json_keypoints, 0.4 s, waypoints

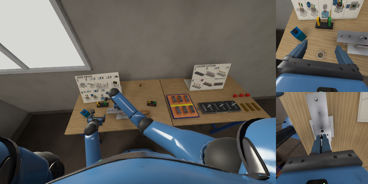R 504 137 135, 0 -1 -100, 100 1 0, 8. L 429 313 142, 68 19 -71, 3 -97 -24, 94. Base. Camera 105 -4 889, 60 -4 -80, -7 -100 0
{"right": {"points": [504.1, 138.0, 255.4, 489.9, 136.9, 135.4, 518.2, 137.1, 135.4]}, "left": {"points": [347.6, 289.6, 226.8, 430.8, 257.2, 128.4, 427.9, 367.9, 155.6]}, "base": [0.0, 0.0, 0.000]}

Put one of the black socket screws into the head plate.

{"right": {"points": [505.3, 141.8, 238.7, 495.8, 141.6, 118.7, 515.8, 141.8, 118.8]}, "left": {"points": [347.3, 289.1, 227.1, 430.4, 256.6, 128.7, 427.6, 367.3, 155.8]}}
